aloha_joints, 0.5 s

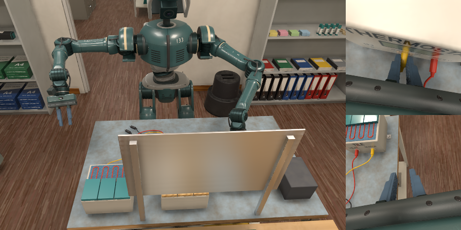R joints 62 91 -62 104 -93 51 5, 494 -472 186, 64 9 -76, 16 -99 1, 26. L joints 81 41 -97 73 -112 51 40, 653 268 45, 51 -3 -86, -4 -100 1, 13. Torso joints 413. Base. Camera 1342 -88 913, -76 7 -64, 9 100 1
[1.412, 0.713, -1.687, 1.281, -1.962, 0.883, 0.696, 0.11, 1.087, 1.586, -1.074, 1.810, -1.628, 0.884, 0.090, 0.24, 0.413, 0.000, 0.000, 0.000]

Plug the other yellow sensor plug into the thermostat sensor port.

[1.410, 0.714, -1.685, 1.281, -1.973, 0.876, 0.702, 0.00, 1.087, 1.584, -1.074, 1.807, -1.629, 0.886, 0.090, 0.24, 0.413, 0.000, 0.000, 0.000]
